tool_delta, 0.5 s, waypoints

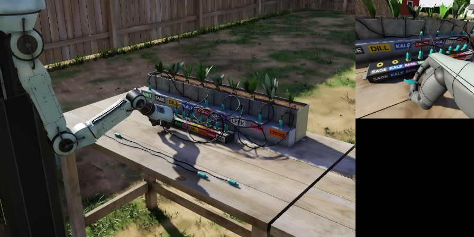R -94 746 1727, -9 86 51, 98 0 18, 0, tips 23 41 129, 25 67 131, 8 54 76, -14 52 68. Base. Camera 760, -1 38 92, 100 3 0

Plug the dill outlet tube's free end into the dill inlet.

R551497410484477437500t501516491i503485490m500500499r500500500 B500500500
